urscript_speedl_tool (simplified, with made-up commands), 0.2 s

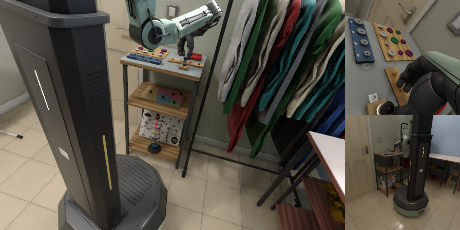R 110 322 992, 0 100 0, -48 0 88, 37, tips 14 25 149, 31 81 150, 8 81 150, -14 48 80. Base. Camera 1209, 8 60 80, 99 -13 0

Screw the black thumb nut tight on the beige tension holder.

speedl(in_tool([-0.006, -0.024, 0.000, 0.00, 0.00, 0.00]), a=5)
rq_move(169)
set_thumb([0.011, 0.008, 0.002])
set_index([0.000, 0.000, 0.000])
set_middle([0.000, 0.000, 0.000])
set_ring([0.000, 0.000, 0.000])
set_base([0.000, 0.000, 0.00])
